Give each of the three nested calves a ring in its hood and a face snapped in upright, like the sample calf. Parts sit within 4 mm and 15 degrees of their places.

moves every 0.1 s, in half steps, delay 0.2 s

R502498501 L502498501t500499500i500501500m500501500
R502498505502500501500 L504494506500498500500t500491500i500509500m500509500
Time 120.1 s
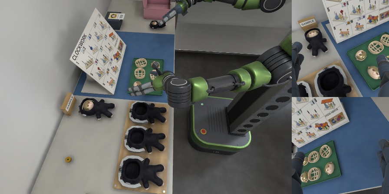C557 R524638471424565496526536589126t500425646i512574647m488574647e652602459 L496638359429556543558513580126t500575645i512426647m488426647e608599345

R504498512506502500500 L507486514500496500500t500488500i500512500m500512500
R505500528515504500500 L512474529500490500500t500489500i500511500m500511500
R509500545524506499500 L516458544500484500500t500489500i500511500m500511500
R513498562533508499500 L523442564502478501500t500489500i500511500m500511500
R513498573538510498500 L530426580502474501500t500489500i500511500m500511500
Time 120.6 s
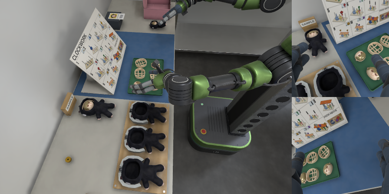C557 R524638473424565499527533590126t500425646i512574647m488574647e652602459 L496636361428556541557513581110t500564646i512437647m488437647e610600346

R514498580542512498500 L533416592502470501500t500490500i500510500m500510500
R514500582543512496500 L534412599502468501500i500505500m500505500
R512500579543512496500 L536414602502466501500t500498500
R511498576540512497500 L537416604504466502500t500495500i500504500m500504500
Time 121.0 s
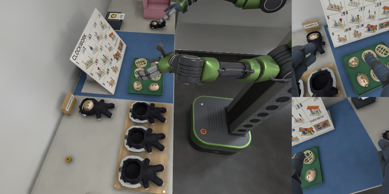C557 R526638484425564515532515594126t500425646i512574647m488574647e653602458 L500626372424557531545513588085t500552646i512449647m488449647e620602350

R511498563533510499500 L538420607504466502500t500486499i500512500m500512500
R509498547526508500500 L539424609504468502500t500496500i500503500m500503500
R505500528518504499500 L537432604504470502500t500503500i500498500m500498500
R505500515509502499500 L534440595504472502500
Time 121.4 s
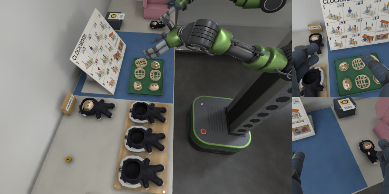C557 R528638497427560534538494592126t500425646i512574647m488574647e653602458 L505613389419556516527512595072t500545646i512455647m488455647e628603352

L527452574502478501500
R502498501 L521464554502484501500
L513478531502490501500
L508488516
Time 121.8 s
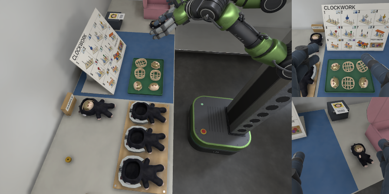C557 R528638501428557539539487591126t500425646i512574647m488574647e653602458 L510603404417556503511512599076t500547646i512454647m488454647e627603353

hold
hold
hold
hold
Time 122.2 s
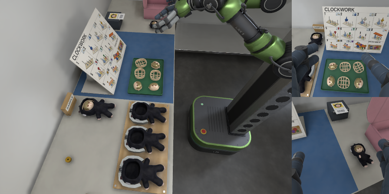C557 R528638501428557539539487591126t500425646i512574647m488574647e653602458 L512600408417556499507511599077t500547646i512453647m488453647e626602354

hold
hold
R503498499 L503500497
hold
L503498497
hold
R503498499
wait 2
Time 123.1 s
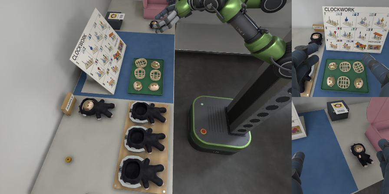C557 R528638501428557539539487591126t500425646i512574647m488574647e653602457 L512600408417556500507511599077t500547646i512453647m488453647e627602354

R503498499
L503502499
Re500506500 L503506499e497506501
L503510499e497512501
L501514498e497516501
Re499520502 L501516498e497520501
Re499522502 L501520498e497522501
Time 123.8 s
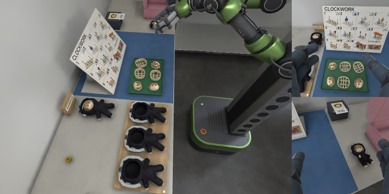C557 R529638501428557539539487591126t500425646i512574647m488574647e654603457 L512601408417556500507511599077t500547646i512453647m488453647e627603354

R503496499e497526501 L503524499e497526501
Re497530501 L503528499e497530501
Re497534501 L503532499e497534501
Re495538502 L503536499e497538501
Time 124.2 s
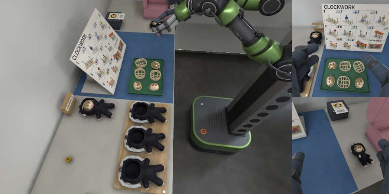C557 R529638501428557539539487591126t500425646i512574647m488574647e654607457 L512604408417556500507511599077t500547646i512453647m488453647e626607354

Re495542502 L503540499e497542501
Re494544504 L503542499e497544501
Re492548503 L503546499e497546501
Re491550505 L503548499e497550501
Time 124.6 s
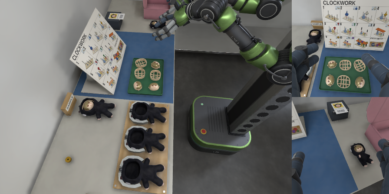C557 R529638501428557539539487591126t500425646i512574647m488574647e653612458 L512610408417556500507511599077t500547646i512453647m488453647e626612354

Re489554506 L503550499e497552501
Re487556505 L503552499e497554501
Re486556507 L503554499e497556501
Re484558508 L503556499e497556501
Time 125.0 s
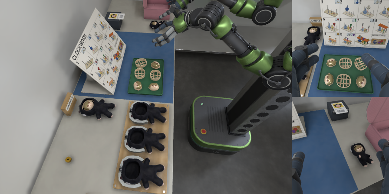C557 R529638501428557539539487591126t500425646i512574647m488574647e652620458 L512618408417556500507511599077t500547646i512453647m488453647e627620354

Re482558508 L503558499e500558500
Re481558509 L503560499e500558500
Re478558510 L501560498e500556500
Re478556510 L501560498e500556500
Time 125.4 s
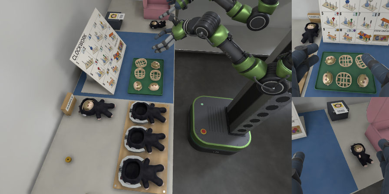C557 R529638501428557539539487591126t500425646i512574647m488574647e650630459 L512627408417556500507511599077t500547646i512453647m488453647e627630354

Re476556511 L501562498e500556500
Re473556513 L503562499e500556500
Re472556514 L503560499e500556500
Re470556514 L503558499e500556500
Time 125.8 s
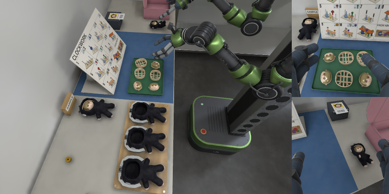C557 R529638501428557539539487591126t500425646i512574647m488574647e647639461 L512637408417556500507511599077t500547646i512453647m488453647e627639354

Re468554515 L503556499e497556501
Re468554515 L503556499e497556501
Re465554516 L503554499e497556501
Re464552518 L503554499e497556501
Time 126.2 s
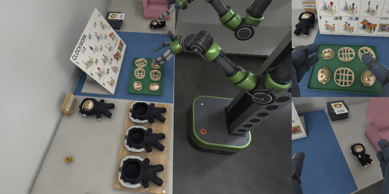C557 R529638501428557539539487591126t500425646i512574647m488574647e642648463 L512647408417556500507511599077t500547646i512453647m488453647e627648354

Re463552517 L503554499e497556501
Re460550518 L500552500e497556501
Re459550520 L500552500e497556503
Re457548519 L501548498e495556502
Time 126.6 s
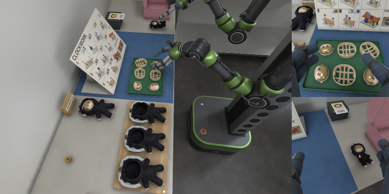C557 R529638501428557539539487591126t500425646i512574647m488574647e637657465 L512656408417556500507511599077t500547646i512453647m488453647e627657354

Re457548521 L503546499e495556502
Re457544519 L503542499e495554502
Re462538519 L503540499e495548502
Re465532516 L503536499e497540501
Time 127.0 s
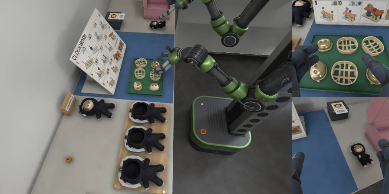C557 R529638501428557539539487591126t500425646i512574647m488574647e631665469 L512665408417556500507511599077t500547646i512453647m488453647e627666354

R501500498e470526514 L503534499e497536501
Re473524513 L503530499e497530501
Re476520510 L501528498e497528501
L501524498e497524501
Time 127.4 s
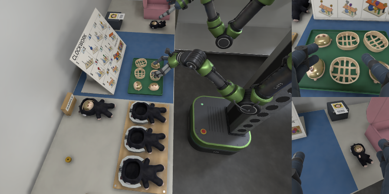C557 R529638501428557539539487591126t500425646i512574647m488574647e625670471 L512671408417556500507511599077t500547646i512453647m488453647e626673354

R503500499 L501520498e497520501
L503516499e497516501
L503510499
L503506499
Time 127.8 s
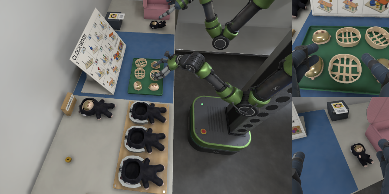C557 R529638501428557539539487591126t500425646i512574647m488574647e621673473 L512675408417556500507511599077t500547646i512453647m488453647e626678354

hold
hold
hold
L503506503
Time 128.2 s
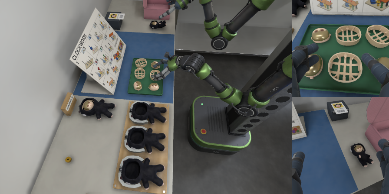C557 R529638501428557539539487591126t500425646i512574647m488574647e620674474 L512677408417556500507511599077t500547646i512453647m488453647e627679354

L505514509
L506526511
L508534512
L505532509
